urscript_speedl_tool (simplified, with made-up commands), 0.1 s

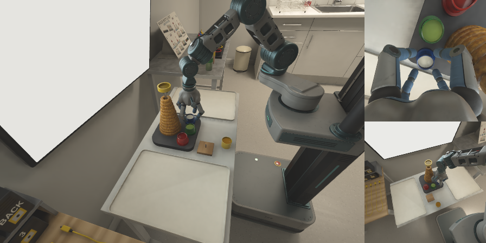R 7 561 662, 0 100 0, -81 0 59, 62, tips 0 -41 157, 40 0 157, 0 41 157, -40 0 158. Base. Camera 632, -4 67 74, 100 6 0

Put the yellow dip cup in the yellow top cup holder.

speedl(in_tool([0.020, -0.111, -0.076, 0.00, 0.00, 0.00]), a=5)
rq_move(156)
set_thumb([0.000, 0.000, 0.000])
set_index([0.000, 0.000, 0.000])
set_middle([0.000, 0.000, 0.000])
set_ring([0.000, 0.000, 0.000])
set_base([0.000, 0.000, 0.00])
